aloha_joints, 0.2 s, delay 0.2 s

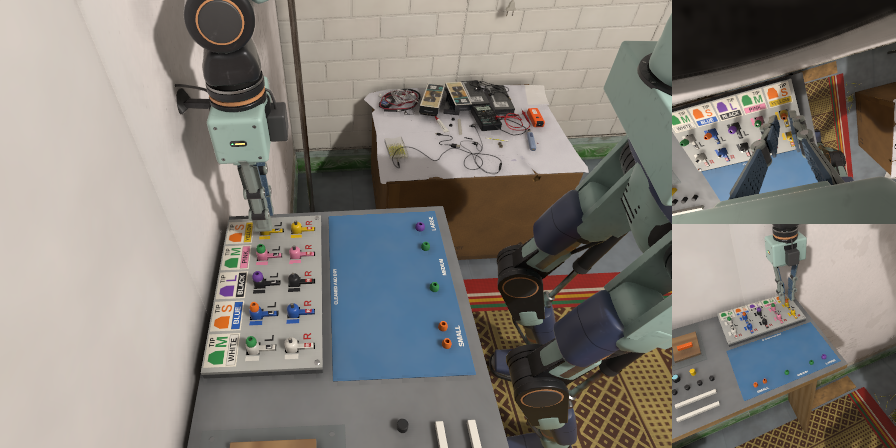R joints -14 51 3 81 -3 49 9, 596 153 55, 0 -1 -100, 15 -99 1, 19. Torso joints 407. Base. Camera 416 611 514, 11 -69 -72, -99 -13 -4
[-0.241, 0.886, 0.044, 1.407, -0.059, 0.848, 0.152, 0.14, 0.407, 0.000, 0.000, 0.000]

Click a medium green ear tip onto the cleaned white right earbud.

[-0.307, 0.736, 0.042, 1.665, -0.057, 0.742, 0.225, 0.14, 0.407, 0.000, 0.000, 0.000]
